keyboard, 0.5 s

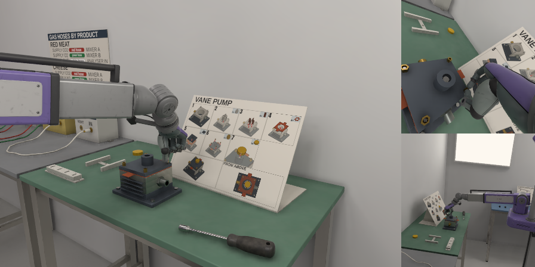R -100 318 904, -1 100 0, 14 1 99, 0, tips 18 38 104, 20 56 103, 7 33 74, -8 29 67, -17 31 60. Base. Camera 1235, 0 25 97, 100 1 0

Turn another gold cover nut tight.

> a3 s2 k8 e57 j9 thumb 0 1 -1 index 1 -1 -1 middle 0 0 -1 ring 0 0 -1 little 0 0 -1
